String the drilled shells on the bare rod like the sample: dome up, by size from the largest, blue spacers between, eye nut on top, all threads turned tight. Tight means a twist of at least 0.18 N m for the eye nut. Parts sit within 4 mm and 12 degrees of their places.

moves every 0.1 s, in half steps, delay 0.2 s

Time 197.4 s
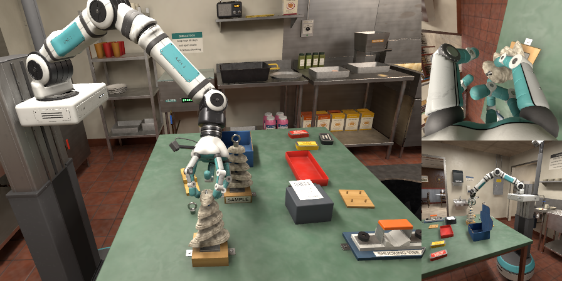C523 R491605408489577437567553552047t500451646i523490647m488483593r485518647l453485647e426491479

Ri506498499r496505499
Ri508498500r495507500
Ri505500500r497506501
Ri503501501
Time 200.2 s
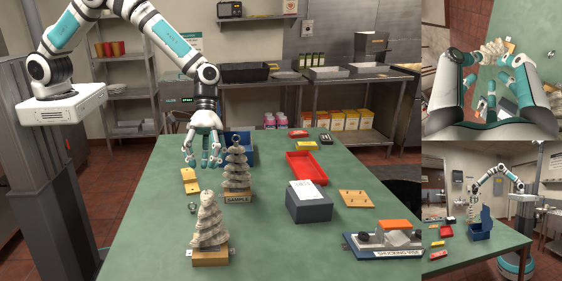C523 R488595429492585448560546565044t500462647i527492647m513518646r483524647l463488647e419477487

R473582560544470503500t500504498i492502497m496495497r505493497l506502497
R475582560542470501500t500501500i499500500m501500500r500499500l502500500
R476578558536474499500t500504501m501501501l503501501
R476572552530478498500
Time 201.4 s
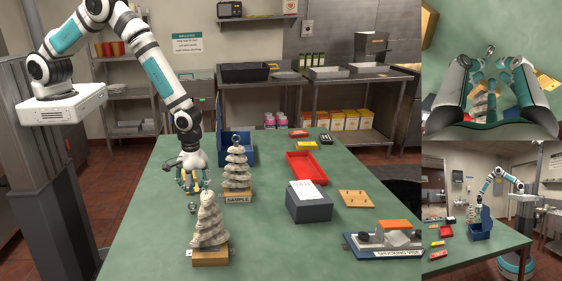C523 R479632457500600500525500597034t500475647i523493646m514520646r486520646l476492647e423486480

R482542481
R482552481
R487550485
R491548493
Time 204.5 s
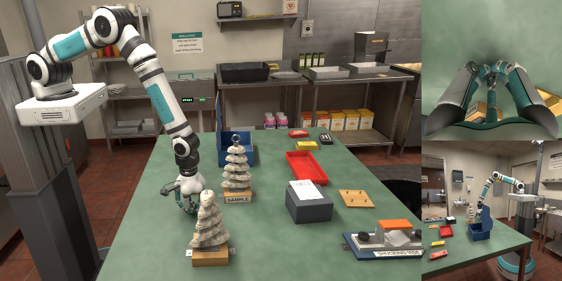C523 R475652453500600500525500597012t500489646i512496646m509512646r491512646l487496646e429501475

R500406494500486500500
R501390492500480500500
R501384490500478500500
R503384488500476502500
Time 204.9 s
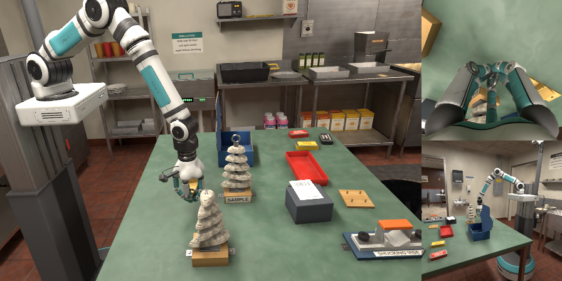C523 R475635452500600500518500598012t500489646i512496646m509512646r491512646l487496646e424490476

R503384488500474502500
R505386482500472500500
R510390469500470500500
R518404448502470500500
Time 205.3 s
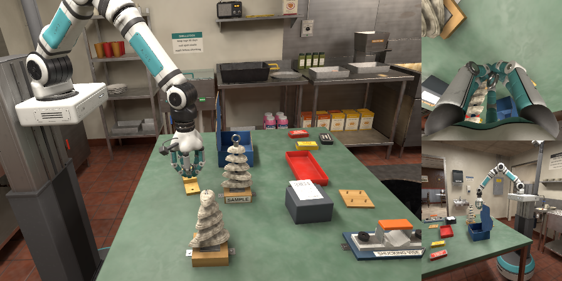C523 R476609449500600500498500600012t500489646i512496646m509512646r491512646l487496646e414475480

R524426426502472502500
R531452407500474502500i484507489m487484487
R536478395500474500500
R536494395500476500500
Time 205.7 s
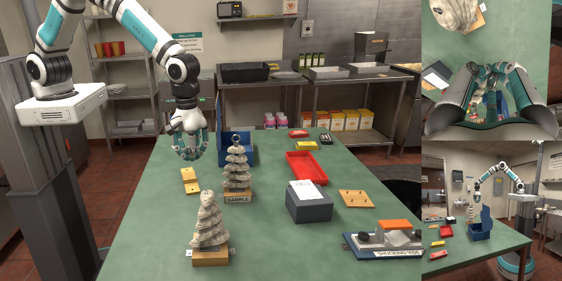C523 R481590436500600500476500597012t500489646i512496646m509512646r491512646l487496646e408469479

R532498401498480500500
R526498418498486498500
R517498440500490498500
R509496467r514485487l519506488
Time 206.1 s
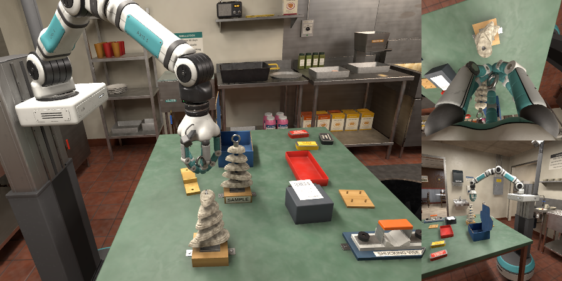C523 R488589416499600501461499592012t500489646i512496646m508512646r491512646l487496646e413481468

R503496490498498498500
hold
hold
R498498502
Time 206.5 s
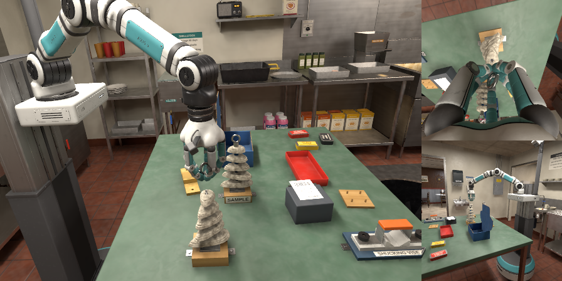C523 R491589407500600500457500590012t500489646i512496646m509512646r491512646l487496646e415488464

hold
R500498502
hold
hold
hold
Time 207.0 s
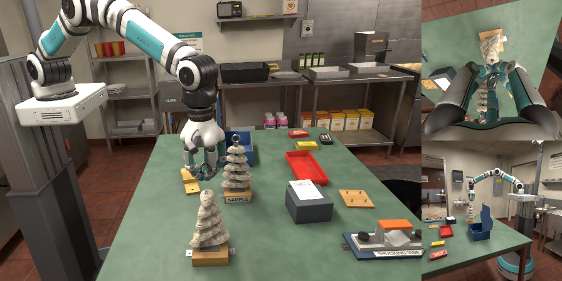C523 R491589407500600500457500590012t500489646i512496646m509512646r491512646l487496646e415488464

R496514502
R496532502
R496536500
R496530500
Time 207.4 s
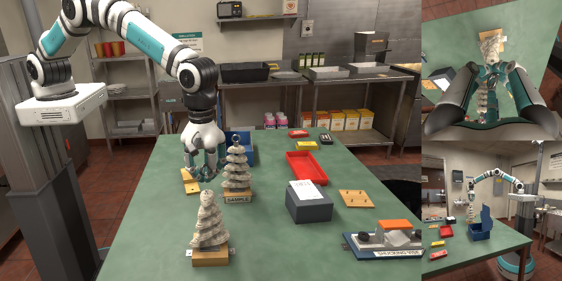C523 R491592407500600500457500590012t500489646i512496646m509512646r491512646l487496646e415488464

R496524500
R498516502
R498506502
Rt500513492i484508489l518506488
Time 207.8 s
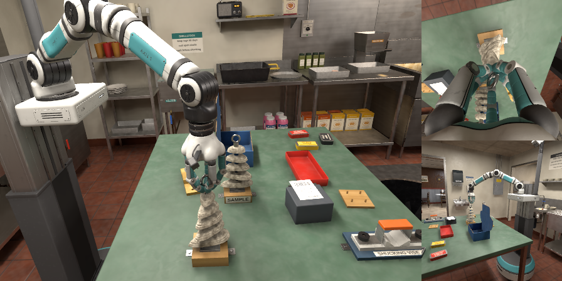C523 R491598407500600500457500590012t500489646i512496646m509512646r491512646l487496646e417492462

R496498502
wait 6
R496496502
hold
hold
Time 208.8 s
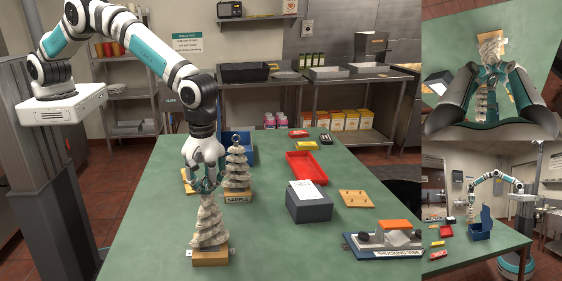C523 R491599407500600500457500590012t500489646i512496646m509512646r491512646l487497646e417492462

hold
R498500502i485508490m486483487r514485487l518505489
R498504502
R498504502
R498502502500502500500
R496502502500506500500
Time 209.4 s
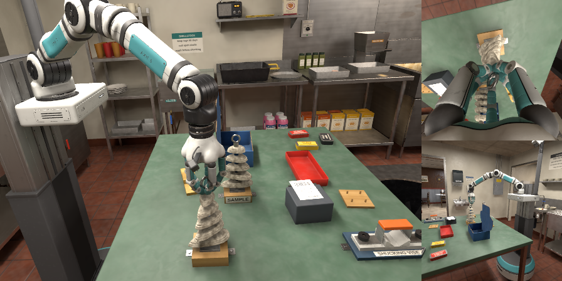C523 R491600407500600500457500590012t500489646i513496646m509512646r491512646l487496646e417492462

R496500502500512500500
R496500502500524500500
R498502502500534500500
R496502502500550500500
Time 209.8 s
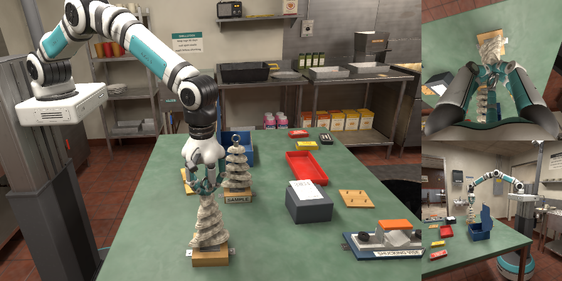C523 R491600407500600500461500592012t500489646i513496646m509512646r491512646l487496646e417493462

R496500502500566502500
R496500502500582502500
R498502504500596500500
R496502504500604500500t500513493m486483486l518506489
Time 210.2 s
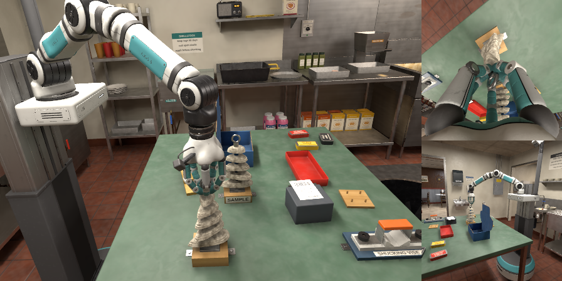C523 R490600407500600500497500600012t500489646i513496646m509512646r491512646l487496646e417493462

R498500502500606500500
R498502502500606500500
R498502502500604500500
R498502502500604500500
